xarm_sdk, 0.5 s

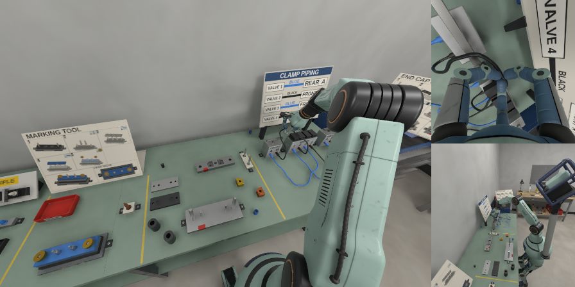R 558 -357 155, 40 4 -92, 57 -79 22, 5, tips 0 -12 133, 9 4 134, -10 3 133. Base. Head -15 45. Camera 51 189 673, 68 -18 -71, -26 -97 0
arm.set_servo_cartesian([557.8, -357.1, 155.0, 166.6, -19.6, 40.5])
arm.set_gripper_position(32)
arm.move_thumb(0.0, -11.8, 133.1)
arm.move_index(9.2, 4.3, 134.1)
arm.move_middle(-9.6, 2.6, 133.2)
base.move(0.0, 0.0, 0.0)
head.move(-14.9, 45.0)

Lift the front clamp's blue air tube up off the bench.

arm.set_servo_cartesian([433.8, -355.7, 173.2, 170.8, -13.7, 39.2])
arm.set_gripper_position(0)
arm.move_thumb(0.0, -2.2, 126.5)
arm.move_index(-5.7, -3.6, 122.6)
arm.move_middle(4.8, -3.2, 122.3)
